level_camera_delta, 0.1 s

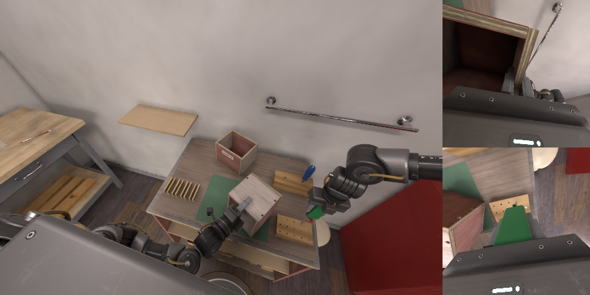R 361 615 253, 0 100 1, 96 1 -29, 42. L 108 611 287, 73 0 69, 0 -100 0, 11. Base. Camera 807, 0 73 69, 100 0 0

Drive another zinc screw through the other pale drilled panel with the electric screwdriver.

R501488499500500500490 L501502500501500500489 B500500500
